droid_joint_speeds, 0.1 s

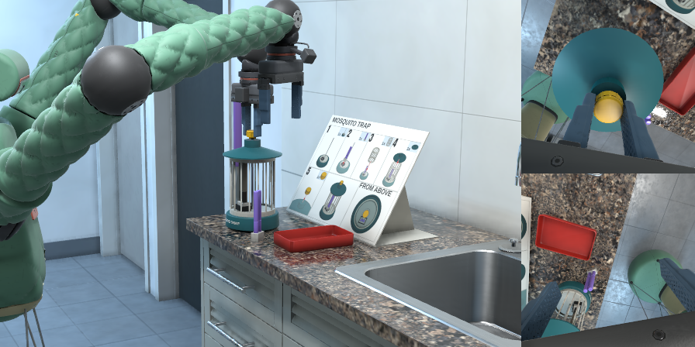R joints 147 52 -123 100 -56 99 -87, 683 -355 322, 0 0 -100, -79 -62 0, 110. L joints 149 8 -133 94 -29 71 76, 698 -73 250, 0 0 -100, 44 -90 0, 29. Torso joints 501. Base. Camera 127 -2059 524, 28 94 -18, 96 -29 0

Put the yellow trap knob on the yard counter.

[0.00, 0.00, 0.00, 0.00, 0.00, 0.01, 0.00, 0.00, 0.35, -0.39, -0.54, -0.02, 0.65, -0.17, 1.70, 1.00, -0.004, 0.000, 0.000, 0.00]
